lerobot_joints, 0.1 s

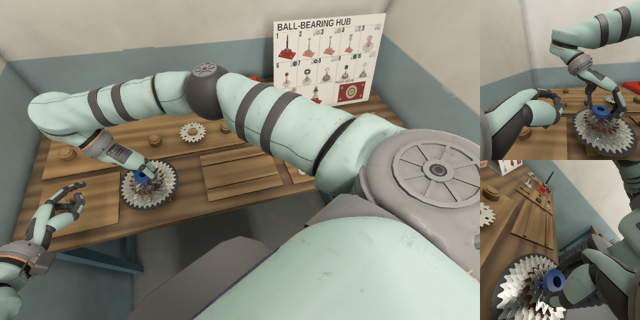R joints 86 11 -80 57 160 -144 -93, 428 -7 101, 0 1 -100, -82 -57 0, 38, tips 14 14 104, 18 64 105, 4 64 105. L joints 0 23 -13 137 50 -71 65, 388 110 137, 17 -68 -71, -98 -5 -19, 0, tips 28 -65 80, 24 -92 101, 4 -34 54. Torso joints 282. Base. Camera 95 -42 578, 41 -34 -84, -58 -81 5
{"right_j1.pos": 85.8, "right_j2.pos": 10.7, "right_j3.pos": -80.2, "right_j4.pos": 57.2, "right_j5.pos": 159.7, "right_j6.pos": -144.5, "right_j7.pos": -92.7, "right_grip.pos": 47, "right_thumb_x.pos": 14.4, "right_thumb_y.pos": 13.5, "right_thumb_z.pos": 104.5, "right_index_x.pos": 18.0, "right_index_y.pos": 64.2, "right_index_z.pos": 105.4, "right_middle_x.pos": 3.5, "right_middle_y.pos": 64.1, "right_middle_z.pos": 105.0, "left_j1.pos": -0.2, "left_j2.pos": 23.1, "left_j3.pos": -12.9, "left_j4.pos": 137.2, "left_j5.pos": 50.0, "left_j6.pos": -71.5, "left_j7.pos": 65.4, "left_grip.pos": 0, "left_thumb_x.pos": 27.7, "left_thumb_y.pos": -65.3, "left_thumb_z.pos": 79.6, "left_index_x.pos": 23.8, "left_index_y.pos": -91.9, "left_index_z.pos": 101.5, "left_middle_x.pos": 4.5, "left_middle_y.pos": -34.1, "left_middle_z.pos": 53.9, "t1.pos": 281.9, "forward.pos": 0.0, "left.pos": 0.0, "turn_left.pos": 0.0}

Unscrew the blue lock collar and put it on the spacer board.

{"right_j1.pos": 85.5, "right_j2.pos": 11.3, "right_j3.pos": -79.9, "right_j4.pos": 56.6, "right_j5.pos": 160.0, "right_j6.pos": -141.9, "right_j7.pos": -90.5, "right_grip.pos": 45, "right_thumb_x.pos": 14.4, "right_thumb_y.pos": 12.5, "right_thumb_z.pos": 104.5, "right_index_x.pos": 18.0, "right_index_y.pos": 65.2, "right_index_z.pos": 105.4, "right_middle_x.pos": 3.5, "right_middle_y.pos": 65.0, "right_middle_z.pos": 105.0, "left_j1.pos": -0.2, "left_j2.pos": 23.1, "left_j3.pos": -12.9, "left_j4.pos": 137.1, "left_j5.pos": 50.0, "left_j6.pos": -71.4, "left_j7.pos": 65.3, "left_grip.pos": 0, "left_thumb_x.pos": 27.5, "left_thumb_y.pos": -65.6, "left_thumb_z.pos": 79.8, "left_index_x.pos": 23.8, "left_index_y.pos": -91.9, "left_index_z.pos": 101.4, "left_middle_x.pos": 4.4, "left_middle_y.pos": -34.1, "left_middle_z.pos": 53.8, "t1.pos": 281.9, "forward.pos": -0.1, "left.pos": 0.1, "turn_left.pos": 0.0}
